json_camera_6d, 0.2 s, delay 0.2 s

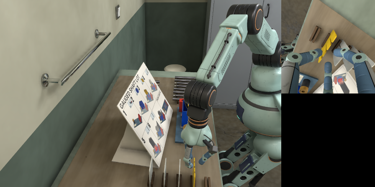R 179 224 886, 2 88 48, -99 -5 14, 30, tips 0 -23 146, 20 11 147, -20 12 146. Base. Camera 750, -3 -88 -47
{"arm": {"position": [0.179, 0.224, 0.886], "rotation": [-0.151, 0.475, -0.867, -0.988, -0.052, 0.143], "gripper": 0.030, "thumb": [0.000, -0.023, 0.146], "index": [0.020, 0.011, 0.147], "middle": [-0.020, 0.012, 0.146]}, "base": [0.000, 0.000, 0.000]}

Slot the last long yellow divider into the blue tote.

{"arm": {"position": [0.179, 0.243, 0.897], "rotation": [-0.165, 0.474, -0.865, -0.986, -0.058, 0.156], "gripper": 0.014, "thumb": [0.000, -0.015, 0.146], "index": [0.012, 0.007, 0.146], "middle": [-0.013, 0.007, 0.147]}, "base": [0.000, 0.000, 0.000]}
